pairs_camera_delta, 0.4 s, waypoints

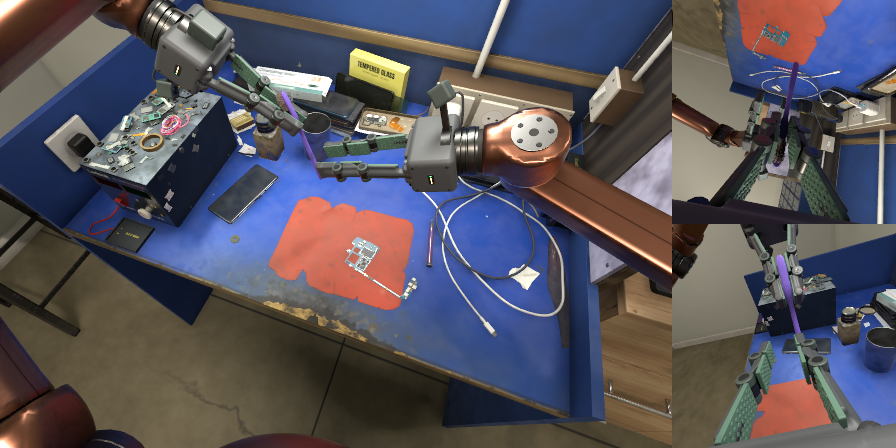R -2 -101 522, -91 -3 42, 26 -82 51, 32. L -69 -161 506, 79 49 37, 26 -81 52, 12. Camera 612, 0 -53 -85

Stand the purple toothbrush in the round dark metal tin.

R: position x=+13 y=+25 z=-40 rotation rx=+0.0 ry=-0.1 rz=-0.2 | L: position x=+26 y=-84 z=+51 rotation rx=+0.2 ry=-12.5 rz=-2.6 grip=-11
